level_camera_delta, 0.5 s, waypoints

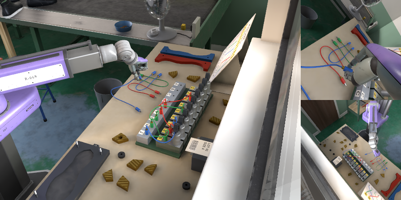R -94 842 1282, 13 99 -6, 33 1 94, 0, tips 15 36 122, 16 59 122, 7 32 70, -8 29 64, -17 31 57. Base. Camera 962, -3 61 79, 100 4 0

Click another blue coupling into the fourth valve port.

R489591468503448509500t502517493i502486496m500500500r500500499l501500502 B500500500
